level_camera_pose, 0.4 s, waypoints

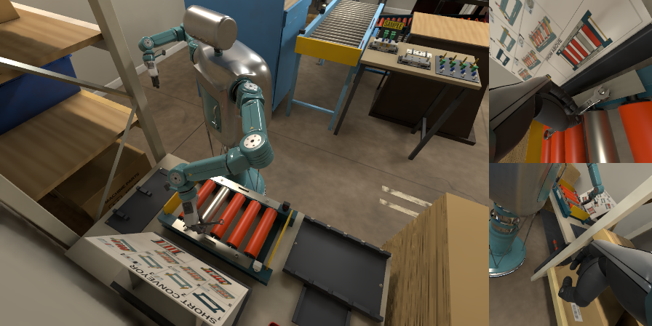R -494 746 1224, 0 100 0, 24 0 -97, 9, tips 17 30 106, 18 64 107, 7 44 75. L -156 832 403, 33 94 7, -7 -5 100, 9, tips 15 -34 125, 21 -57 125, 5 -59 125. Base. Camera 941, 1 76 65, 100 -1 0
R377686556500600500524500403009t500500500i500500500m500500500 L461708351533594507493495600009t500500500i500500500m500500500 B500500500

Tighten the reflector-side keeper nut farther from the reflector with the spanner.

R376686556500600500523500403008t501501499i500499500 L461708350533594506498495600000t502488497i499507498m499503499
